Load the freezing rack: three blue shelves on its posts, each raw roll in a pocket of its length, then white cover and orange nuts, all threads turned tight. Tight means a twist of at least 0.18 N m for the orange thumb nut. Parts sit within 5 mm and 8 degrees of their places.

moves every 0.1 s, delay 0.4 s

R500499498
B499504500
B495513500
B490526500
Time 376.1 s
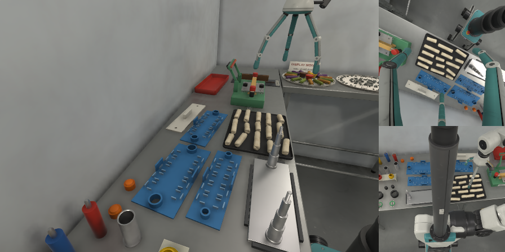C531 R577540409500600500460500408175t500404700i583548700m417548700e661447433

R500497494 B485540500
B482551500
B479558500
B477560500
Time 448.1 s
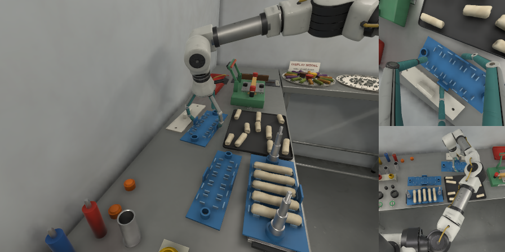C531 R518595425518591536459540418107t500449700i557532700m445531699e591502390

R501491499
R501481499500501500500
R501471497
R503459489
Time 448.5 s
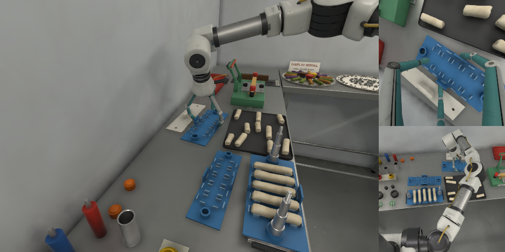C531 R519595425518591536459541418098t500456699i556528700m446526700e591502390

R507452478500499500500
R513451463
R518455451500498500500
R521461442500497500500
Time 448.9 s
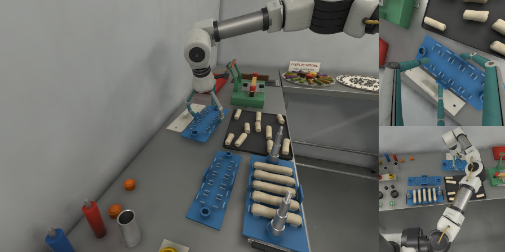C531 R519589425518591536459540418098t500456699i556528700m446526700e592500390

R523466438
R524470436499497499500e514479499
R524473435499497499500e510480497
R524475434499497499500
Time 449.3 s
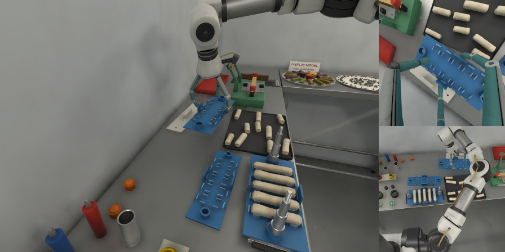C531 R523574413517591537460540418098t500456699i556528700m446526700e598491391

R524476433499497500500
R524478432
R524479432498497500500
R524481433
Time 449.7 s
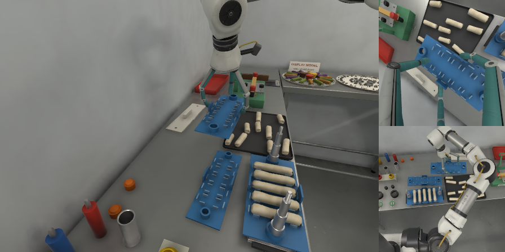C531 R531564392516591537463541416098t500456699i556528700m446526700e603483391

R525481433499497499500e493484487
R525485432499497499500e489483484
R524488432499497499500
R523495436
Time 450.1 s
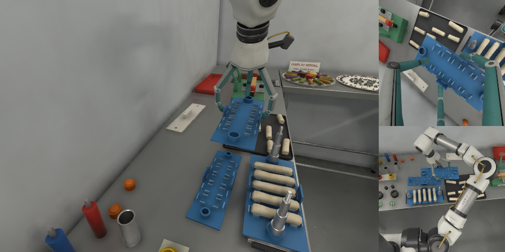C531 R539557370514592537466540415098t500456699i556528700m446526700e604477389

R520501445499499500500
R514508461
R508511477
R504508489
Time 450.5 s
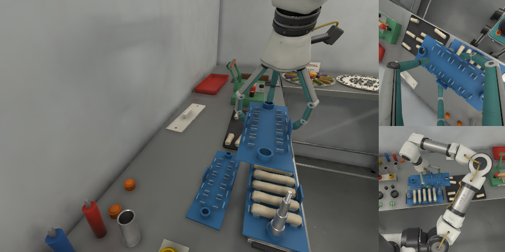C531 R547553348513592537469539413098t500456699i556528700m446526700e601471384

R502504496
hold
hold
hold
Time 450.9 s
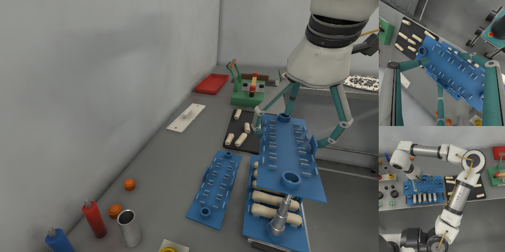C531 R552555336512592537470539413098t500456699i556528700m446526700e595469379

hold
hold
R501502499500499500500
R500507499
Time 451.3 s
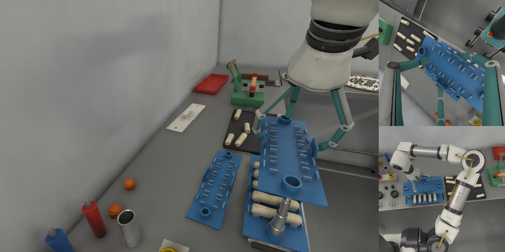C531 R552556336513592537470539413098t500456699i556528700m446526700e595470379

R500517499499498500500
R500525499499498500500
R500531499
R501531499
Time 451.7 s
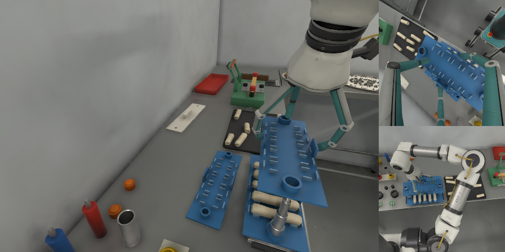C531 R552557336512592537470539413098t500456699i556528700m446526700e595470379

R501525499
R501517499e497507502
R500508499
hold
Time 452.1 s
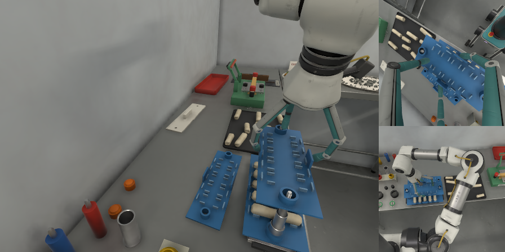C531 R552565336512593536472538412098t500456699i556528700m446526700e593474380

hold
hold
R501499498
hold
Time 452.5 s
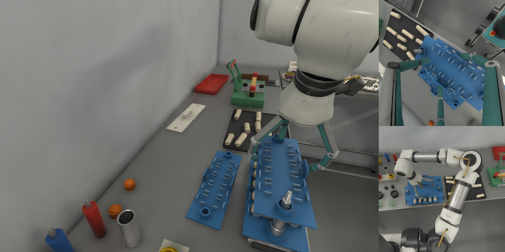C531 R552572336512593536472538412098t500456699i556528700m446526700e591476380

hold
R500500498
R500502498500500501500
R500503498
R501504498
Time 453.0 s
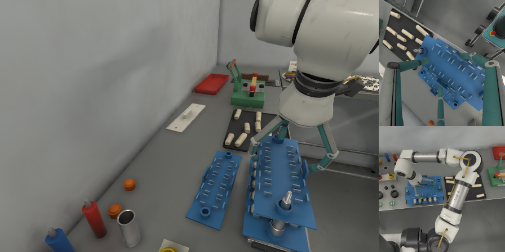C531 R552572336512593536472538412098t500456699i556528700m446526700e591476380

R501504499
R501505499
R500505499
R500505498
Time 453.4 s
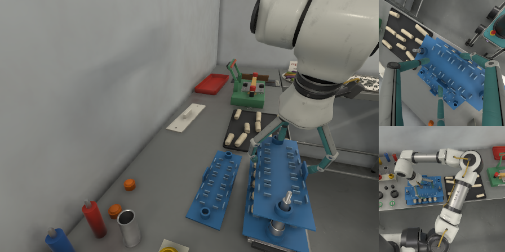C531 R552573336511593536472538412098t500456699i556528700m446526700e590477380

R500505498
R501505498
R501505499
R501505499
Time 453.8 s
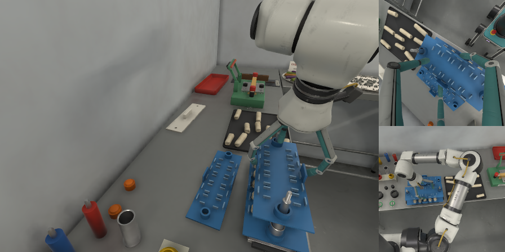C531 R552575336511593536471538412098t500456699i556528700m446526700e590478380

R500505499
R500506498
R500506498
R501506498
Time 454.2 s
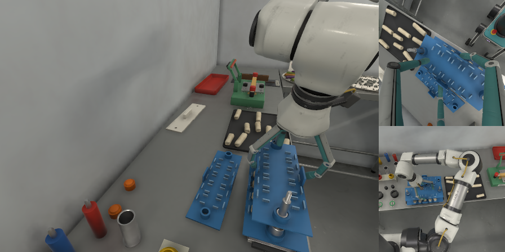C531 R552577336511593536472538412098t500456699i556528700m446526700e589479380

R501505499
R501505499
R501504499
R500504499
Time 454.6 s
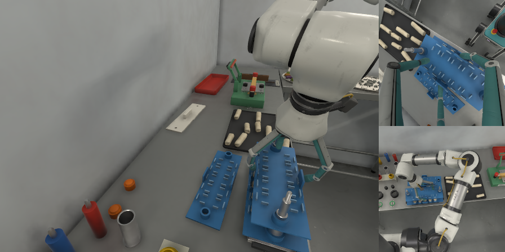C531 R552579336511593536472538412098t500456699i556528700m446526700e588480380

hold
R500501499
hold
R501500499
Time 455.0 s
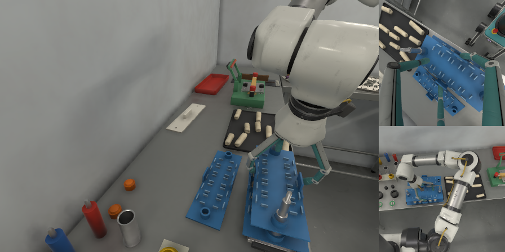C531 R552581336511593536472538412098t500456699i556528700m446526700e587481380

hold
hold
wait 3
Rt500494500i489499500m511500500
Rt500484501i497504500m502505500
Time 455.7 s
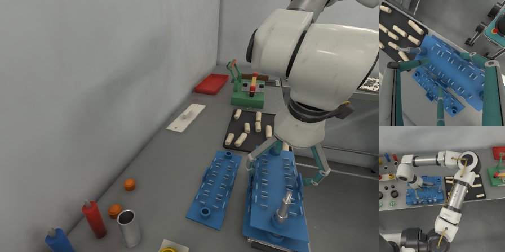C531 R552582336511593536471537412097t500456699i556527699m446525700e587482380

Rt500477501i504508500m495509500
Rt500481500i505508500m494510500
Ri505506500m494508500
Rt500497500i502502500m497502500
hold
Ri499499500m501499500
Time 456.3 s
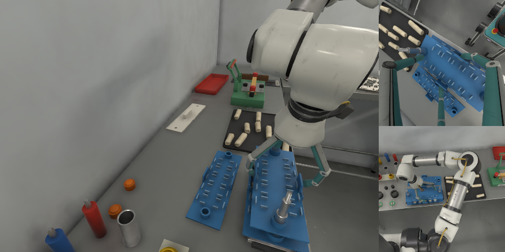C531 R552582336511593536471537412118t500436700i558532699m443532700e587482380

Rm501499500
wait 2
R501493499
R501486499500499500500t500502500i497499500m502499500
R502473501499497500500t500508500i493496500m507496500
R504463504498495499500t500512500i489494500m510494500
R508460510496489498500t500512500i489494500m510494500
R512463515494484497500t500512500i489494500m510494500e541490522
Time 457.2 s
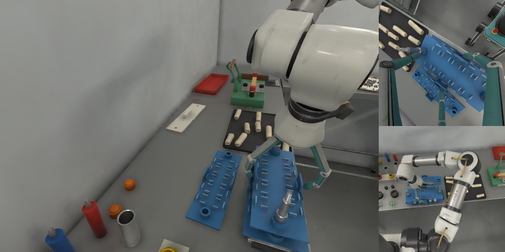C531 R552582336511593536472538412127t500430700i560535699m439535700e587482380

R516471521492480497500t500512500i490494500m510494500
R518477524492479497500t500512500i490494500m510494500
R520484526492478497500t500512500i490494500m510494500
R521488528492478496500t500512500i490494500m510494500
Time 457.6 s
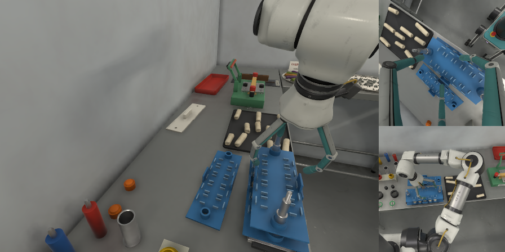C531 R553572337510593534477536410103t500442700i550529699m449529700e593478382

R522491529492478496500t500512500i490494500m510494500
R522492529492478496500t500512500i490494500m511494500
R521495529492478496500t500505500i491495500m510494500
R521496529492478496500t500504500i496497500m505497500
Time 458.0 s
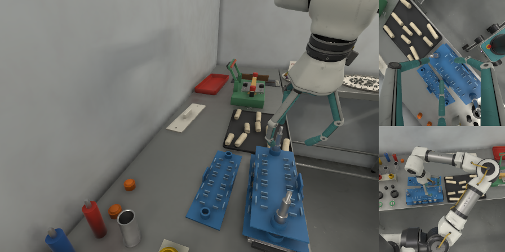C531 R558564345506596527500527404073t500458700i537522699m462522700e609478392

R521499529492478496500t500503499m502499499
R521502529492478497500t500508498i494496498m506497498
R521505529492478497500t500502499i497499499m503498499
R520509528492478496500t500504499i493496498m507496498e542524506
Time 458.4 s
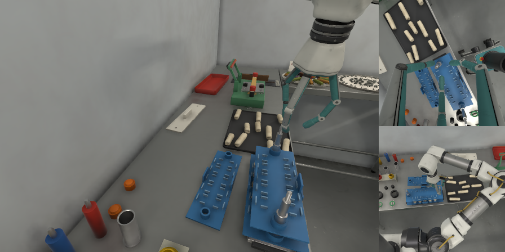C531 R565562355504598519526517405044t500472700i524514699m475514700e627485401

R519514527492478496500t500496501i503502501m497501501
R517518524492478496500
R514523521492478497500
R512527518492478497500m499501501
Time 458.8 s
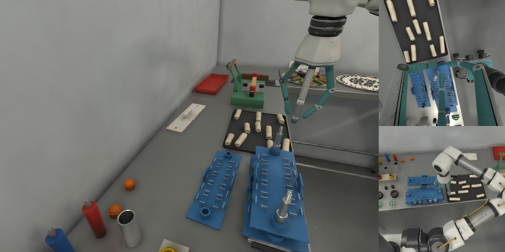C531 R572562364504599510550507414031t500478698i519511698m481511698e642494405

R509530514492478497500
R508533511492478496500
R505537508493481497500
R504540505495485498500
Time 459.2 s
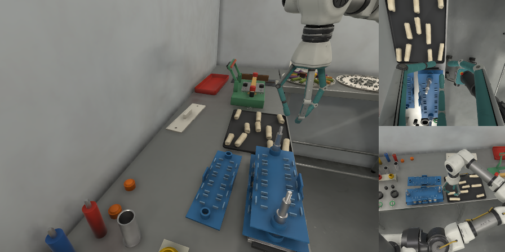C531 R577568373508600502570496429038t500475699i522512699m478512699e653501407

R502535502497491499500
R501525500
R501513499
R501505499
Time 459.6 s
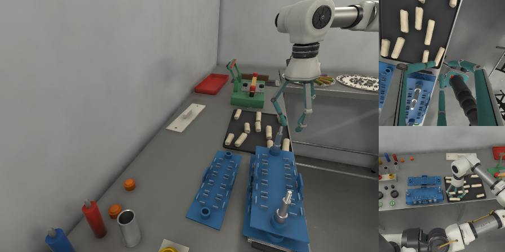C531 R580579377512599495585487449038t500474699i522513699m478512700e656507407

hold
hold
hold
R500502498
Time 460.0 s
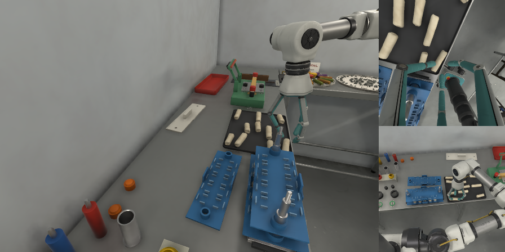C531 R581589378514599493589484457038t500474699i522513699m478512700e656509407

R500507498
R500515498e499499501
R500521499e499500500
R500520499e498502500
R500515499
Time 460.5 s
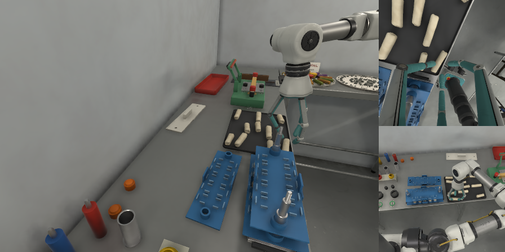C531 R581590378514599493589485456038t500474699i522513699m478512700e656510407

R500508499
R500503499
hold
Rt500502501i498499501m503499500
